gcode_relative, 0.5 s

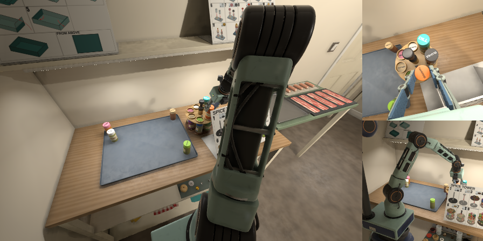R 546 -283 1083, 44 -1 -90, 0 -100 0, 42. Base. Head -20 43. Camera -4 107 1577, 69 -26 -68, -35 -94 0

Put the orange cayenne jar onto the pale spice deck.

G91 G1 X0.7 Y0.0 Z-2.4 A0.0 B-0.4 C0.0 S33.0
